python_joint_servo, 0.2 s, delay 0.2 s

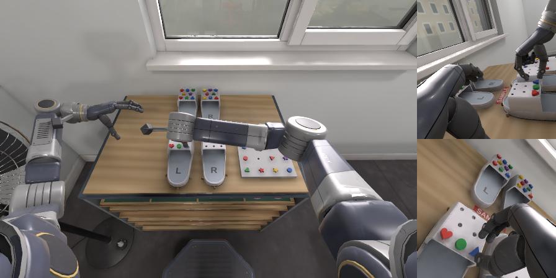R joints 1 72 -85 85 34 -88 82, 500 86 110, 1 0 -100, 100 2 1, 22, tips 15 28 125, 24 65 126, 7 66 125, -10 40 66, -21 39 59. L joints 49 58 -38 43 105 -99 -65, 543 298 156, -8 -65 -76, -52 68 -53, 96, tips 15 23 117, 21 -116 118, 4 -117 119, -12 -117 115, -28 -114 95. Torso joints 542. Base. Head 0 52. Camera 109 2 622, 61 0 -79, 0 -100 0
right.servo_j([0.010, 1.253, -1.481, 1.484, 0.591, -1.528, 1.430])
right.gripper.move(0.022)
right.move_thumb(0.015, 0.028, 0.125)
right.move_index(0.024, 0.065, 0.126)
right.move_middle(0.007, 0.066, 0.125)
right.move_ring(-0.010, 0.040, 0.066)
right.move_little(-0.021, 0.039, 0.059)
left.servo_j([0.848, 1.008, -0.666, 0.747, 1.835, -1.732, -1.142])
left.gripper.move(0.096)
left.move_thumb(0.015, 0.023, 0.117)
left.move_index(0.021, -0.116, 0.118)
left.move_middle(0.004, -0.117, 0.119)
left.move_ring(-0.012, -0.117, 0.115)
left.move_little(-0.028, -0.114, 0.095)
torso.move(0.542)
base.move(0.000, 0.000, 0.000)
head.move(-0.003, 0.906)

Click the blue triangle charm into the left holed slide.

right.servo_j([-0.002, 1.238, -1.504, 1.407, 0.580, -1.464, 1.426])
left.servo_j([0.844, 1.011, -0.666, 0.737, 1.835, -1.732, -1.146])
left.move_index(0.021, -0.117, 0.117)
